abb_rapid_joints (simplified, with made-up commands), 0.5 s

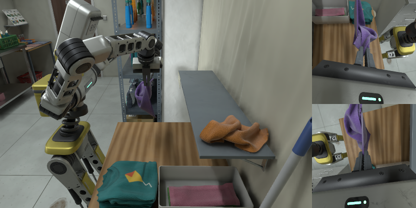R joints 145 27 -121 94 -30 74 -42, 395 -51 1225, -2 33 -94, 100 5 -1, 3. L joints 127 54 -112 100 -30 75 -69, 394 134 1182, -17 -66 -73, -96 29 -4, 7. Torso joints 443. Base. Camera 462 -931 1559, -3 89 -45, 100 3 -1
T_ROB_R: MoveAbsJ [145.1,26.8,-120.9,94.0,-29.7,74.2,-42.3], v10, fine, tool0;
T_ROB_R: g_MoveTo 3.4;
T_ROB_L: MoveAbsJ [126.7,54.1,-112.1,100.2,-29.8,74.6,-68.7], v10, fine, tool0;
T_ROB_L: g_MoveTo 6.6;
Set_torso [443.0];
Set_base [0.0,0.0,0.0];

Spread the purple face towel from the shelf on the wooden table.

T_ROB_R: MoveAbsJ [149.4,18.6,-122.5,86.7,-30.0,84.4,-40.3], v80, fine, tool0;
T_ROB_R: g_MoveTo 5.6;
T_ROB_L: MoveAbsJ [122.3,58.4,-112.9,107.2,-28.4,61.3,-65.6], v80, fine, tool0;
T_ROB_L: g_MoveTo 7.2;
